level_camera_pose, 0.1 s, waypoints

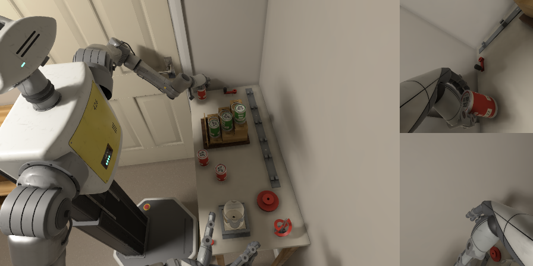R 12 628 165, 54 -1 84, 78 38 -49, 104, tips 9 -10 133, 25 112 135, 7 113 135, -11 113 131. L -102 1016 1090, -9 89 44, -86 16 -49, 56, tips 13 -15 134, 26 -87 135, 6 -87 135, -11 -44 71. Base. Camera 1894, -9 80 60, 99 11 0
R503657291554499584578538451104t500500500i500500500m500500500r500500500 L474754523491589544414516451056t500500500i500500500m500500500r500500500 B500500500

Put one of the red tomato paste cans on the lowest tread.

L474756522491589544415516450048t501496500i500505500m500505500
